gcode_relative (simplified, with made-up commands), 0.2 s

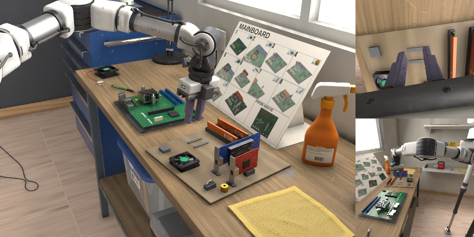R 765 -1 881, -10 12 -99, 97 22 -7, 27. Base. Camera 284 -861 1363, 40 80 -44, 89 -45 -1

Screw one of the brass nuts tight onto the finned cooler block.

G91 G1 X8.1 Y-42.3 Z-10.4 A-2.5 B-2.3 C10.4 S27.9
